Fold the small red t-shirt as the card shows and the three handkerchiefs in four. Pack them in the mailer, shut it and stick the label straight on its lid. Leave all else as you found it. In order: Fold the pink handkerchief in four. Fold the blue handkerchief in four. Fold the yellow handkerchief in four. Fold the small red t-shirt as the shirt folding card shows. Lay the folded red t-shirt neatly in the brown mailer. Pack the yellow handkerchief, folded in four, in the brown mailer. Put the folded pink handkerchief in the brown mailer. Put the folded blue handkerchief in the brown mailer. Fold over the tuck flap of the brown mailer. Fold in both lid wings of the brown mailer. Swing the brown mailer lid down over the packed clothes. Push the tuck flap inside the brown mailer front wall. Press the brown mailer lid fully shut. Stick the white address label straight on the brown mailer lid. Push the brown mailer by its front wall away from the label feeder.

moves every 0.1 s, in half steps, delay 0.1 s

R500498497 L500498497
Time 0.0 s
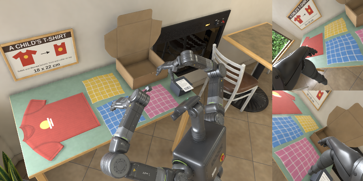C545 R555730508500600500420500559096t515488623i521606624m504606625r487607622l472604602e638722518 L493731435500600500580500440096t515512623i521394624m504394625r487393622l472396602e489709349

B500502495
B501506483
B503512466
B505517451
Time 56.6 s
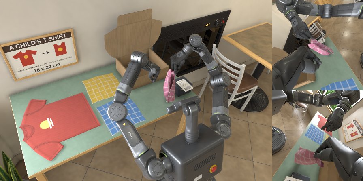C545 R572722514501600500410501456000t515542626i516554626m506545563r490543556l478541551e640725500 L534722492500600500419500441000t510456622i521453624m506456571r490459563l478460557e486717423

Lt502500500i500498500
R499498498
Lm500500501r500500501
Ll500500501
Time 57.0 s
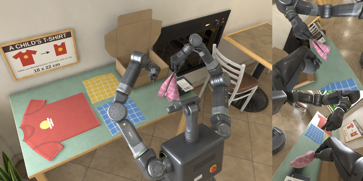C545 R571722514501600500410501457000t515541626i516554626m506545563r490543556l478541551e640725500 L534722492500600500419500441000t509457622i521454624m506456569r490459562l479460556e486717423

hold
Lm500500499r500500499
Lm500500499l500500499
hold
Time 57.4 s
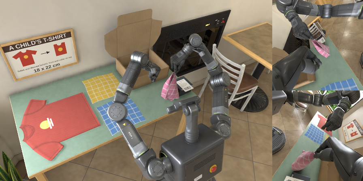C545 R571722514501600500410501457000t515542626i516554626m506545563r490543556l478541551e640725500 L534722492500600500419500441000t509457622i521454624m506456569r490459562l479460556e486717423

Li501497501
hold
hold
hold
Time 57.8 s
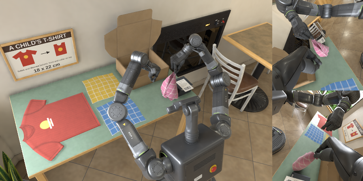C545 R571722514501600500410501457000t515542626i516554626m506545563r490543556l478541551e640725500 L534722492500600500419500441000t509457622i521454624m506456569r490459561l479460556e486717423

hold
hold
hold
hold
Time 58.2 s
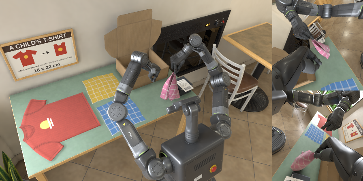C545 R571722514501600500410501457000t515542626i516554626m506545563r490543556l478541551e640725500 L534722492500600500419500441000t509457622i521454624m506456569r490459561l479460556e486717423

Li500498501
hold
Lt502499500
Lt502499500
